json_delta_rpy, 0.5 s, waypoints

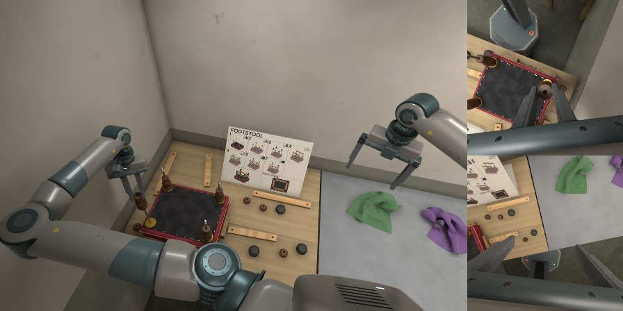R 602 31 516, 0 0 -100, 0 -100 0, 128. L 175 692 318, -16 -20 -97, -78 63 0, 30. Base. Camera -55 121 1176, 54 35 -76, 57 -82 3

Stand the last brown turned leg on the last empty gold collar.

{"right": {"position": {"x": 0.3, "y": 0.0, "z": -0.1}}, "left": {"position": {"x": 0.4, "y": 0.6, "z": -70.8}, "grip": 0.00}, "base": {"forward": 0.1, "left": -0.1, "turn_left": 0.0}}
